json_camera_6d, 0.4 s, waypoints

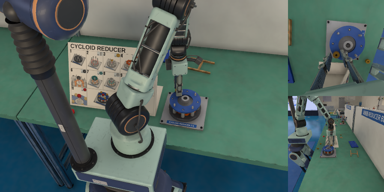R 151 -34 1268, 8 67 74, 9 73 -68, 36. Base. Camera 1024, -8 -67 -74
{"arm": {"position": [0.151, -0.034, 1.268], "rotation": [0.993, -0.121, -0.001, 0.088, 0.730, -0.678], "gripper": 0.036}, "base": [0.000, 0.000, 0.000]}

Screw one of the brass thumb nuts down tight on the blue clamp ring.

{"arm": {"position": [0.150, -0.034, 1.268], "rotation": [0.552, -0.641, 0.533, 0.830, 0.360, -0.427], "gripper": 0.036}, "base": [0.000, 0.000, 0.000]}
